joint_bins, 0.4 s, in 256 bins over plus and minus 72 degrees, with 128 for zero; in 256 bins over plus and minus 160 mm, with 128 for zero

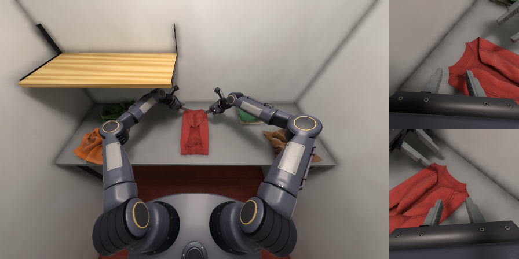R joints 28 65 55 73 -51 38 -28, 679 -93 870, 42 54 -73, 79 -62 -1, 46. L joints 21 80 65 48 -51 53 -50, 730 69 850, 33 -63 -71, -89 -46 0, 46. Torso joints 462. Base. Head 0 52. Camera 49 0 1469, 61 0 -79, 0 -100 0

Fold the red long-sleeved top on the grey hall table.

122 141 135 105 132 141 106 108 128 128 128 128 128 128 128 107 128 128 128 128 128 128
